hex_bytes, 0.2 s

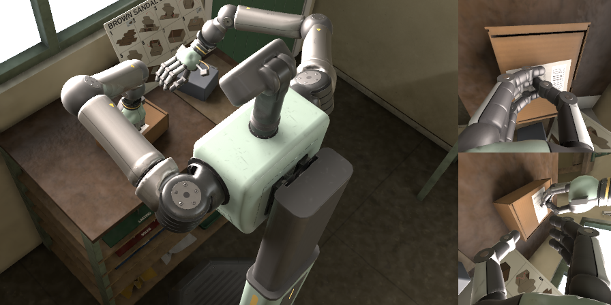R -95 1328 1214, -61 61 -50, -47 -79 -39, 50, tips 0 -35 145, 23 33 147, 0 33 147, -23 33 147. L -216 1408 1087, -12 99 12, -72 -17 68, 0, tips 0 4 143, 23 7 141, 0 -8 146, -23 7 141. Base. Camera 2348, 7 81 58, 100 -8 0

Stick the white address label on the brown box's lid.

8008008008008008009A480080080080080080080080080080080080080385180F800800800FFF8008938448007BE8208007A882C8007BC81F800800800
